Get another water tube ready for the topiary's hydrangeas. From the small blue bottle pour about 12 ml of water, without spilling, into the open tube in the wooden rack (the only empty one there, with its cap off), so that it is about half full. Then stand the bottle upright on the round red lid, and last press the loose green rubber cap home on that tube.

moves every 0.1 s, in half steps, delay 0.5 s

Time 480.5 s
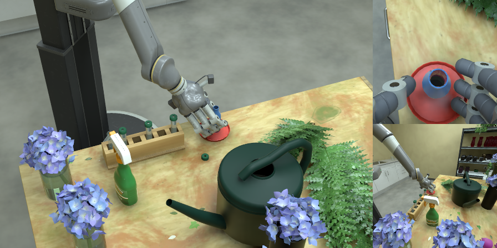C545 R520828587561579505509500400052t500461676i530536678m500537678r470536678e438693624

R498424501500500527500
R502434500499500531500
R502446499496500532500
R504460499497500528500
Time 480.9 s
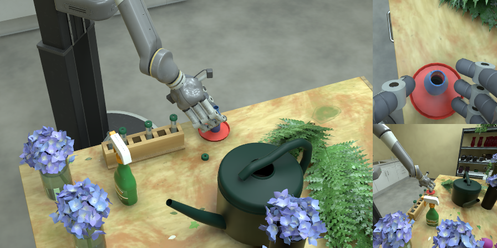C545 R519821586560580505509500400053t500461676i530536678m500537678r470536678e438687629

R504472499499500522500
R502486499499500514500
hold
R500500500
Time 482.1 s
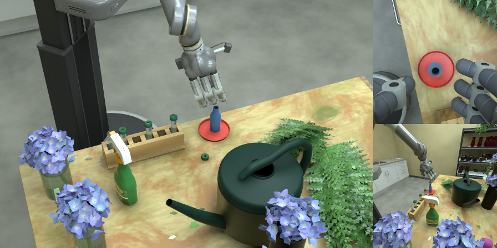C545 R517798586530595503509500400053t500461676i530536678m500537678r470536678e455674652

Rt500491497i500509493r500509493
Rt500496498
R498500500t500502499m500496500
R488506491500500506500t500511499m500488500
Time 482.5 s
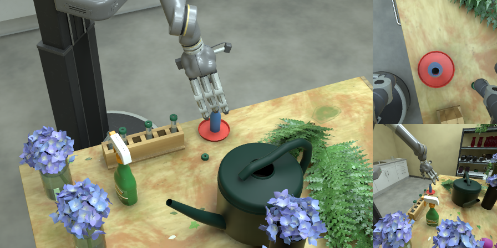C545 R517798586530595503509500400126t500425681i530601673m500574682r470601673e455674652

R477512484499500512500m500488500
R474516479499500512500t500510499m500489499
R474514479500500510500t500508499m500489499
R474516481500500510500t500508500m500489500
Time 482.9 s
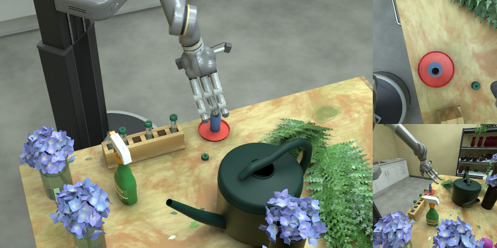C545 R517798586530595503509500400152t500408677i530624657m500590678r470624657e455674652

R474516481498500510500t500507500m500488500
R474516479498500510500t500507500m500487500
R474516481500500510500t500507500m500488500
R474516481500500510500t500508500m500488500
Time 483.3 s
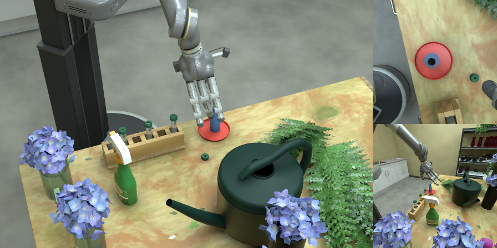C545 R513800583524597502509500400133t500419676i530625657m500576678r470625657e457675651

R474518479500500510500t500509500m500488498
R474520481500500508500t500510500m500488493
R474520481498500508500t500510500m500488487
R474520481498500510500t500510500m500488485
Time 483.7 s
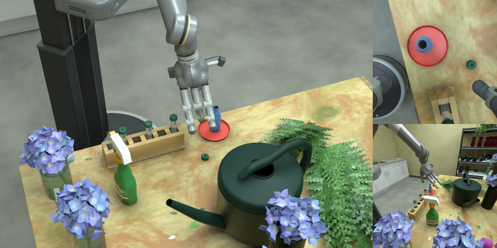C545 R506805578516599501509500400106t500429676i530625657m500559678r470625657e460679648

R479522484498500510500t500510500m500489490
R481526485500500510500t500509498m500497495
R483528487500500510500t500511491m500498498
R490516491t500512487m500498499
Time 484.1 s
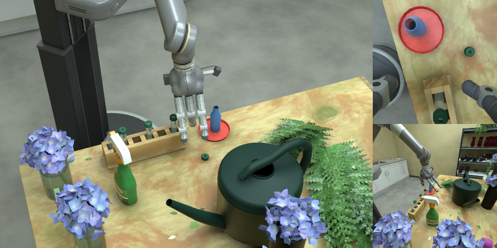C545 R500809574509600501509500400081t500439676i530625657m500543673r470625657e462682646

R499504498t500512484
Rt500511490m500499500
Rt500505500i500498501m500493498r500499501
Rt500496504i500500499m500499500r500500499
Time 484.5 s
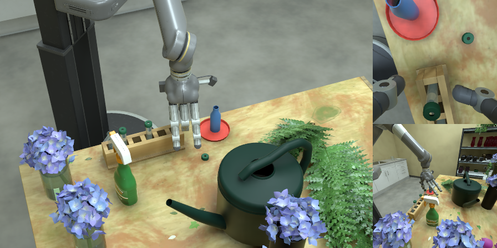C545 R496813570502600501509500400060t500448676i530625657m500532661r470625657e464686644

Rt500499498i500501499
Rt500501496r500500499
R500496500500502500500t500503497
R498484500500512500500t500503499
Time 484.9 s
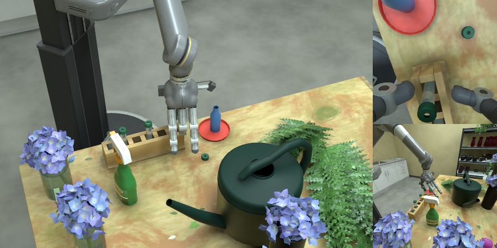C545 R494816569500600500509500400041t500466659i530625657m500530660r470625657e465687643

R496470499500524500500r500503497
R490462498500536500500r500503497
R486464497500546500500r500503497
R483470494500552500500r500507494
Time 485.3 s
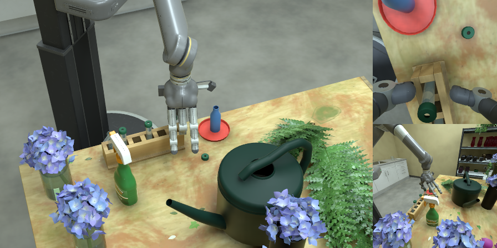C545 R494815569500600500509500400040t500465658i530625656m500529660r470620661e465687643

R483476494500554500500t500501500
R481482493500552500500r500508493
R481486495502552500500r500503497
R479490493502552500500
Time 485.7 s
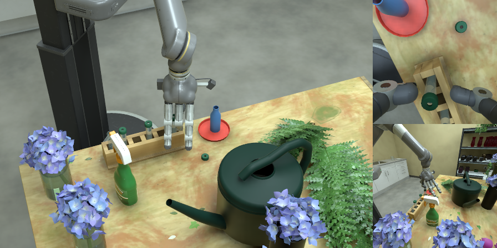C545 R493809569500600500487500401038t500467658i530625657m500529660r470618663e465684646

R481492493500552500500
R481494493500552502500
R479496495500552502500
R479498493500552500500
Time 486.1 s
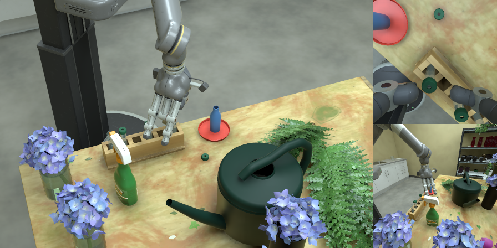C545 R489804567500600500448500415038t500468658i530625657m500529660r470625657e466683649

R479498493500552500500
R479500493500550500500
R481504495500550500500
R483506496500552500500
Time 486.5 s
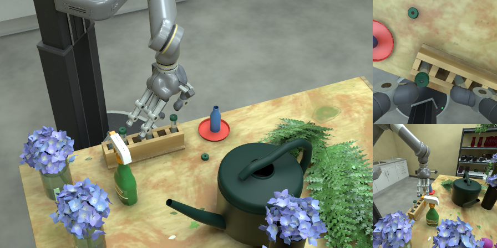C545 R484802566500600500418500443038t500468658i530625657m500529660r470625657e469684650

R481504493500552500500
R481506493500552500500
R483510494500552500500
R485514494500552500500
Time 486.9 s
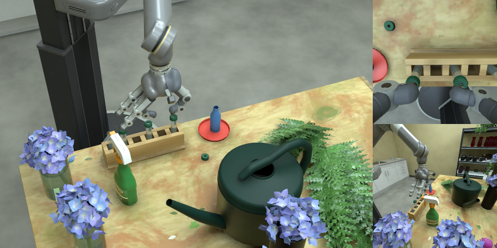C545 R480802564500600500402500480038t500468658i530625657m500529660r470625657e471686650

R486518497500548500500
R490520498500540502500
R494516499500530502500
R498510500500514500500
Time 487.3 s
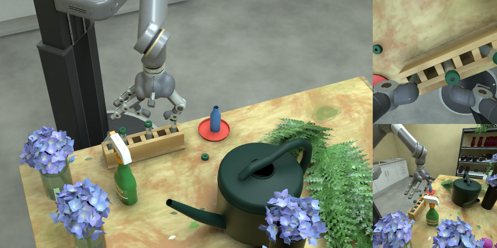C545 R476803563500600500401500517038t500468658i530625657m500529660r470625657e473688650

hold
R498500500500500500500
hold
R500496500500502500500
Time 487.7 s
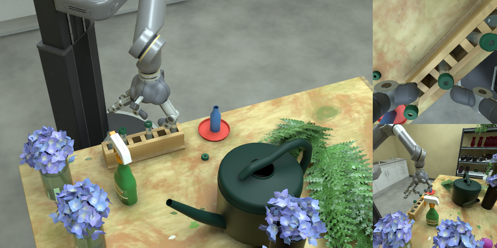C545 R473807562500600500416500554038t500468658i530625657m500529660r470625657e478693649

R490482498500510500500
R477468492500518500500
R456468485500530500500
R437480478500540500500
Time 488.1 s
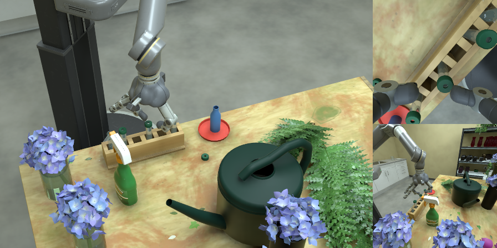C545 R473808562500600500418500557038t500468658i530625657m500529660r470625657e478693649

R430498474500544500500
R432514475500544500500
R449528483500536500500
R469534490500524500500
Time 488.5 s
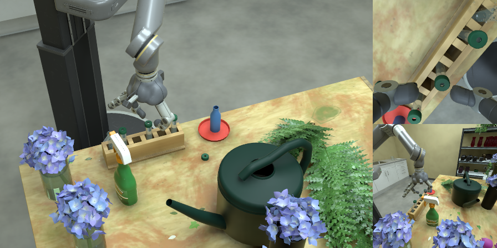C545 R471804561500600500422500563038t500468658i530625657m500529660r470625657e477692650

R488524497500512500500
hold
hold
hold
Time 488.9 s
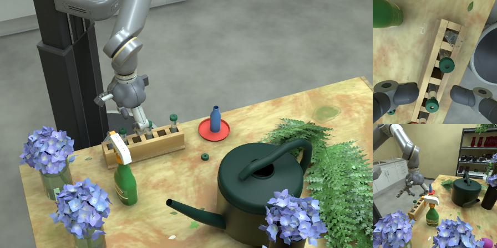C545 R455804555500600500450500587038t500468658i530625657m500529660r470625657e475696643

R515486500500492500500
R531474499500484500500
R545474501500470502500
R555482501500456500500
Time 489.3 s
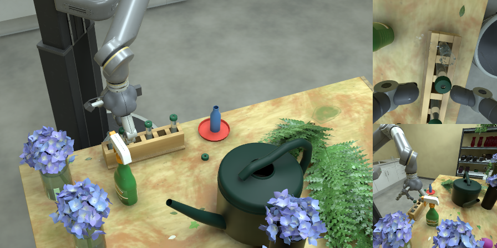C545 R452808554501600500458500591038t500468658i530625657m500529660r470625657e475698641

R560490500500450500500
R558494500500448500500
R560496500500446500500
R562500501500448500500
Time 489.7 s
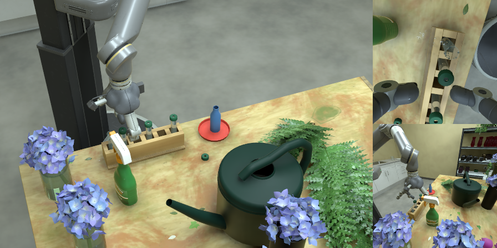C545 R457805554500600500449500586038t500468658i530625657m500529660r470625657e475696644

R562502501500448498500
R560504500500448498500
R560508500500450500500
R564512501498450500500
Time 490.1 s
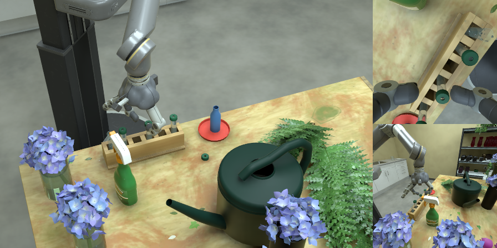C545 R468803555500600500423500564038t500468658i530625657m500529660r470625657e475695645

R564516501498448500500
R564522501500448500500
R566534500500448498500
R568546500500450498500
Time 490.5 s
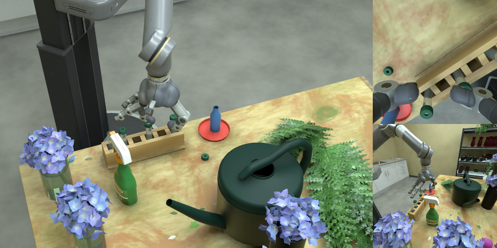C545 R483803555500600501403500523038t500468658i530625657m500529660r470625657e476696645

R564568501500462500500
R555586501498476500500
R537586501499490498500
R515568500
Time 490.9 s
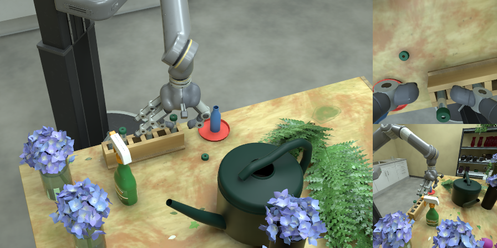C545 R496807555499600500401499487038t500468658i530625657m500529660r470625657e478699644

R502536500
R498510500
hold
R500500500500500500500
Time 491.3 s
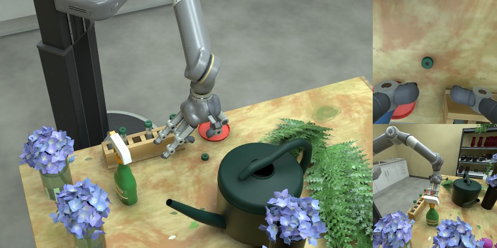C545 R511824556499600500410499457038t500468658i530625657m500529660r470625657e483713639

hold
hold
R500508500
R500520500t500502499i500498502m500497499r500498502
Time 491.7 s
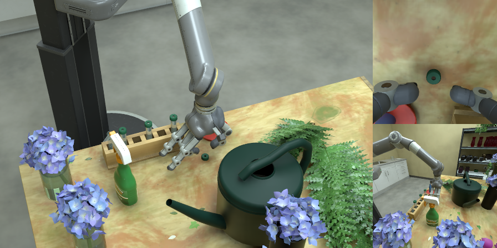C545 R512831556500600500410500457038t500468658i530625657m500529660r470625657e483715638

R500530500t500502500i500500501m500498500r500500501
R500532500t500503499i500498502m500496499r500498502
R500528500t500499500i500500499m500500501r500500499
R500524500t500501500
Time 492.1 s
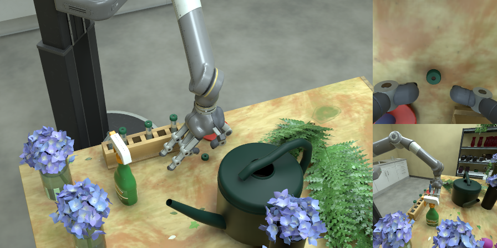C545 R512831555500600500410500457038t500468658i530625657m500529660r470625657e483716638

R500520500i500503497r500503497
R500514500t500501500r500503497
R500508500i500507494r500500501
Ri500504497r500499500
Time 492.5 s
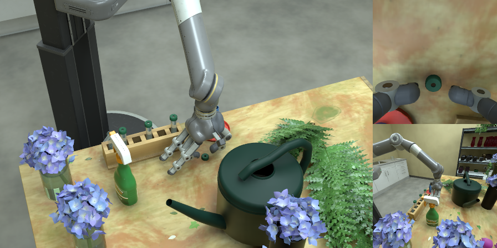C545 R512837555500600500410500457034t500470658i530624658m500527659r470624658e484719637

Ri500504497m500501501r500499500
Ri500500499r500506494
Rt500504501m500497501r500505496
Rt500505501m500496501
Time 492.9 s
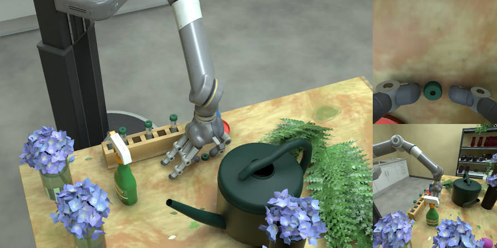C545 R512840555500600500410500457033t500470658i530621660m500527660r470621660e484722636

Rm500496501
Rt500503500m500496500r500499501
Rt500503500m500495500
hold
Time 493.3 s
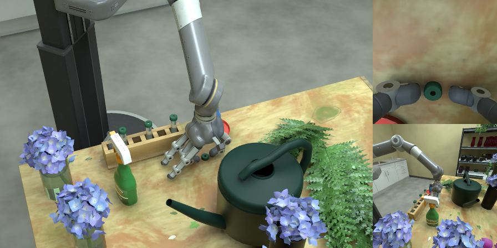C545 R512840555500600500410500457033t500470657i530625657m500527659r470622659e484722636

Rt500503501m500496501
Rt500499500m500499500r500499501
Rt500500499i500501499m500498499r500494505
Ri500498501r500493506
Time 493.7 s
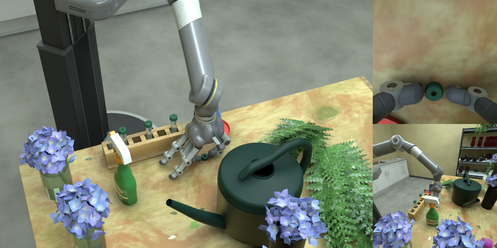C545 R513840555500600500410500457024t500475658i530621660m500522659r470625656e484722636

Rt500502500i500497502m500497499r500493506
Ri500497503r500492506
R501506502i500497502r500492506
R501502502i500497502
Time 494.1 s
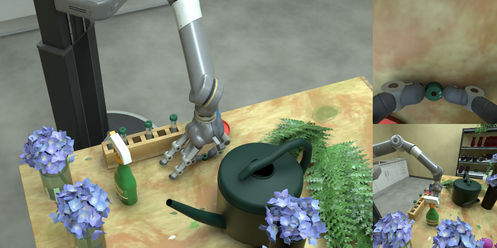C545 R512840555500600500410500457021t500476658i530620661m500520660r470625657e484722636

R501494502r500492506
R501486502i500493505
R501472502t500502499i500493505
R498438500
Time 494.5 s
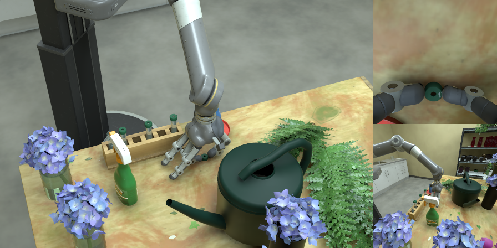C545 R512840555499600499409499457020t500476657i530619662m500519659r470618662e485722636

R494404500500502500500i500496502
R481386501496512499500
R467382502495522497500
R448394503491534496500
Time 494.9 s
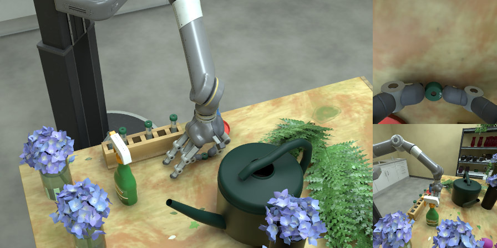C545 R512838555499600500410499457020t500476658i530613666m500519659r470612667e484719637

R427412502488546497500
R417436504486550499500
R410456504485552500500
R408470504485552502500
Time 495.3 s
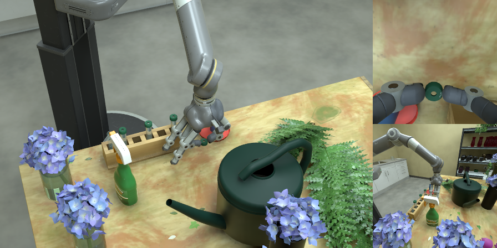C545 R511820555500600498408500461020t500476658i530608669m500519659r470610668e482708641

R408480504484550504500
R408488504486550507500
R411494503486552507500
R417502502485552509500
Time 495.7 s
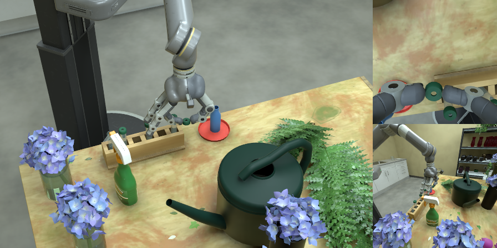C545 R493799556501599487400501497020t500476657i530608669m500519659r470610668e477688654

R421508503487550511500
R429514503488550514500
R438520501488550514500
R451530500488548514500
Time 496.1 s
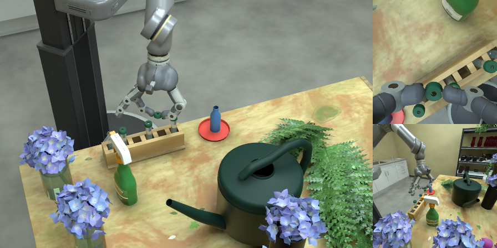C545 R475795556493597478405501531020t500476657i530608669m500519659r470610668e478684660

R463536501491546512500
R477540501495538511500
R488538499496526509500
R496524499499514506500
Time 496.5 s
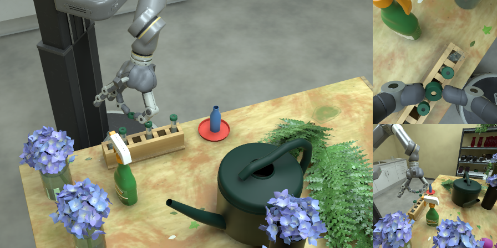C545 R455797557475593474428500570020t500476657i530608669m500519659r470610668e488694664

R500508500500504502500
hold
hold
R487506493500500498500
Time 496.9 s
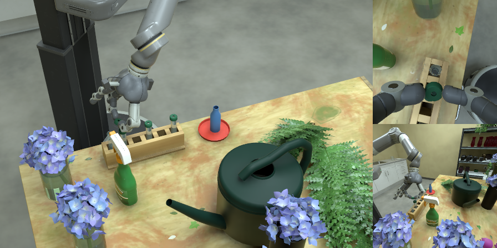C545 R448804557461590478452500588020t500476657i530608669m500519659r470610668e496707662

R476512488501500496500
R478512488503498495500
R487510493504500491500
R493504496505500489500
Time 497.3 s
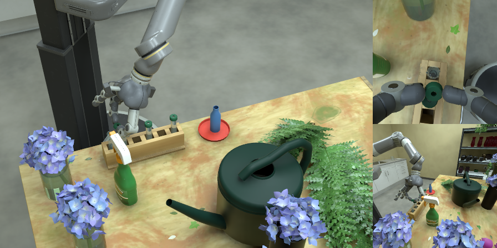C545 R447807557457588480457500590020t500476657i530608669m500519659r470610668e498712661

R492502498505500489500
R492500498505500487500
R495500497505500487500
R495500497508500485500
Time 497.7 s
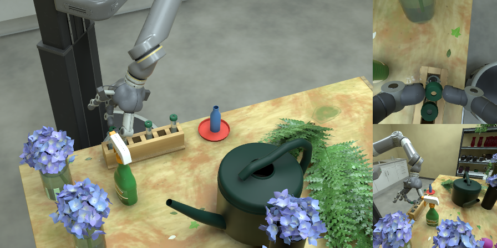C545 R443809555460590482457500590020t500476657i530608669m500519659r470610668e494710655

R495500497508500484500
R495500497506500483500i500500501
R496500499507500481500
R496502499509500480500t500502500
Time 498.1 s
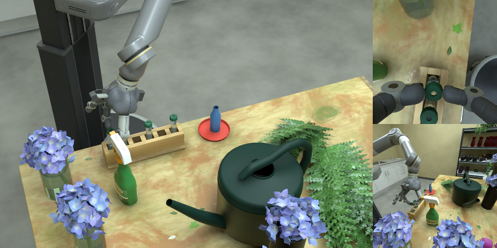C545 R442810554469594485457500590020t500476657i530608669m500519659r470610668e488706651

R494502499509500480500
R496502499509500480500i500501499m500497500
R498502500509500482500
R496504499508500485500
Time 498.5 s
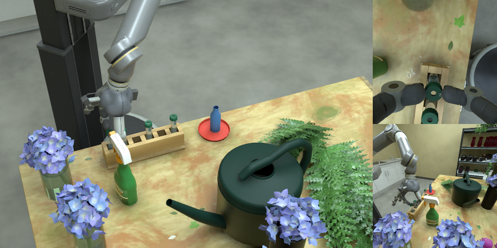C545 R441810553479597490457500590019t500476657i530609669m500518659r470610668e483702646

R498506500505500487500i500499500
R502506500
R504504501500500500500
R505504503499500504500m500497499
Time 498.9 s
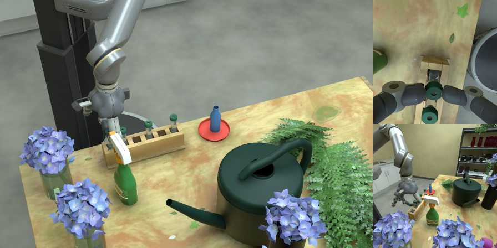C545 R441810553494600497457500590018t500477657i530608670m500519659r470610668e473698640

R505504503499500506500
hold
hold
hold
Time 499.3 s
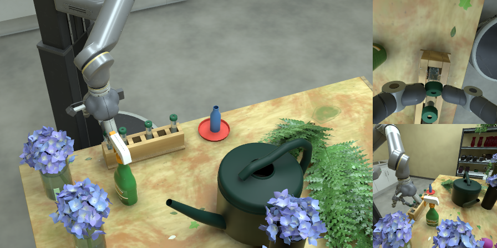C545 R441811553503600501457500590018t500477657i530608669m500518660r470610668e468697636

hold
hold
hold
R500504500
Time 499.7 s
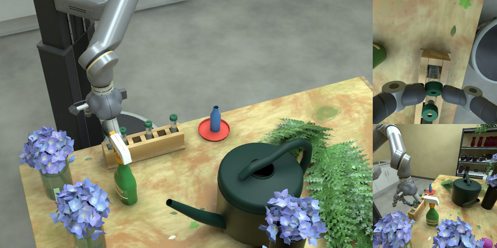C545 R441811554500600500457500590018t500477657i530608669m500518660r470610668e470697637

hold
hold
hold
hold
